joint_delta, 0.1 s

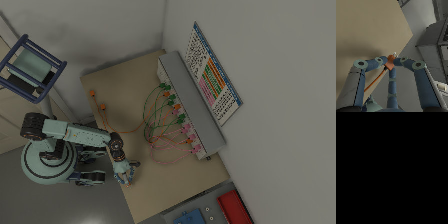R joints 6 -13 118 -51 54 158, 404 -200 57, 20 -67 -71, -73 -59 35, 20, tips 0 -20 146, 11 7 143, -18 12 146. Torso joints 5. Base. Camera 496 -347 1478, 9 35 -93, 100 -4 8

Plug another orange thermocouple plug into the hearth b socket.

R488492484511524486485t500505498i500500501m505493497 B500500500
